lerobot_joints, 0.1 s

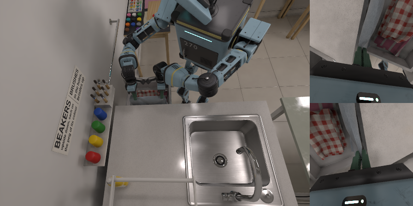R joints 61 42 -48 102 60 -80 -83, 530 -212 947, 32 27 -91, 73 54 41, 6. L joints 101 -5 -104 90 69 -92 44, 421 -63 950, 34 21 -91, -74 -54 -40, 3. Torso joints 494. Base. Camera 837 322 1975, -30 -34 -89, -59 80 -11
{"right_j1.pos": 60.7, "right_j2.pos": 42.2, "right_j3.pos": -48.1, "right_j4.pos": 101.8, "right_j5.pos": 59.8, "right_j6.pos": -80.2, "right_j7.pos": -82.5, "right_grip.pos": 6, "left_j1.pos": 100.7, "left_j2.pos": -5.3, "left_j3.pos": -103.7, "left_j4.pos": 90.4, "left_j5.pos": 68.6, "left_j6.pos": -91.8, "left_j7.pos": 43.9, "left_grip.pos": 3, "t1.pos": 493.5, "forward.pos": 0.0, "left.pos": 0.0, "turn_left.pos": 0.0}

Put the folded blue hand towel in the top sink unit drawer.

{"right_j1.pos": 60.7, "right_j2.pos": 42.2, "right_j3.pos": -48.1, "right_j4.pos": 101.8, "right_j5.pos": 59.8, "right_j6.pos": -80.3, "right_j7.pos": -82.5, "right_grip.pos": 5, "left_j1.pos": 100.7, "left_j2.pos": -5.3, "left_j3.pos": -103.7, "left_j4.pos": 90.5, "left_j5.pos": 68.5, "left_j6.pos": -91.8, "left_j7.pos": 43.9, "left_grip.pos": 3, "t1.pos": 493.6, "forward.pos": -0.1, "left.pos": -0.1, "turn_left.pos": 0.0}
